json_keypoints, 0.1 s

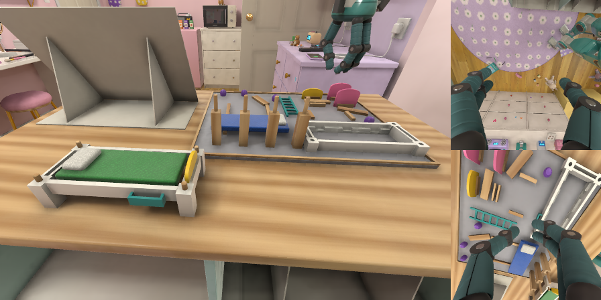R 329 -605 954, -1 -1 -100, -90 43 1, 20, tips 0 -19 146, 12 18 146, -12 18 147. L 300 389 1097, 0 0 -100, -76 -65 0, 112, tips 0 66 145, 12 -64 147, -12 -64 147. Base. Head -46 35. Camera 169 -63 1057, 57 -59 -57, -72 -70 0
{"right": {"points": [331.1, -603.8, 1074.1, 347.4, -613.9, 953.9, 311.5, -596.6, 954.2], "thumb": [0.0, -19.3, 145.7], "index": [11.5, 17.5, 146.4], "middle": [-11.5, 17.8, 146.8]}, "left": {"points": [300.1, 389.3, 1217.1, 249.7, 346.3, 1097.1, 350.7, 432.0, 1097.1], "thumb": [0.0, 65.6, 145.3], "index": [11.5, -63.9, 146.8], "middle": [-11.5, -64.0, 146.8]}, "base": [0.0, 0.0, 0.000], "head": [-0.797, 0.612]}

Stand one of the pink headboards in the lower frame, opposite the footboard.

{"right": {"points": [325.0, -665.0, 1071.4, 339.4, -677.7, 951.3, 306.9, -654.6, 951.6], "thumb": [0.0, -19.4, 145.7], "index": [11.5, 17.7, 146.4], "middle": [-11.5, 18.0, 146.8]}, "left": {"points": [300.4, 389.3, 1217.0, 249.8, 346.3, 1097.0, 351.0, 432.1, 1097.0], "index": [11.5, -64.7, 146.7], "middle": [-11.5, -64.8, 146.6]}, "base": [0.1, 0.1, 0.000]}
